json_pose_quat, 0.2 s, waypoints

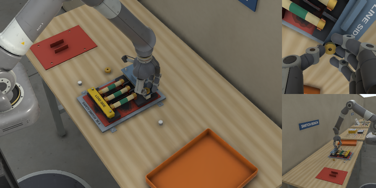R 606 7 955, 0 -1 -100, 80 59 0, 22, tips 0 -20 175, 30 13 175, 0 25 179, -30 13 176. Base. Camera 136 -1093 2293, 25 61 -75, 91 -42 -4
{"arm": {"position": [0.606, 0.007, 0.955], "rotation": [0.002, 0.451, 0.893, -0.003], "gripper": 0.022, "thumb": [0.000, -0.020, 0.175], "index": [0.030, 0.013, 0.175], "middle": [0.000, 0.025, 0.179], "ring": [-0.030, 0.013, 0.176]}, "base": [0.000, 0.000, 0.000]}

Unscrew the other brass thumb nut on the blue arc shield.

{"arm": {"position": [0.607, 0.007, 0.954], "rotation": [-0.003, 0.217, 0.976, 0.000], "gripper": 0.008, "thumb": [0.000, -0.010, 0.171], "index": [0.030, 0.013, 0.176], "middle": [0.000, 0.012, 0.175], "ring": [-0.030, 0.013, 0.175]}}
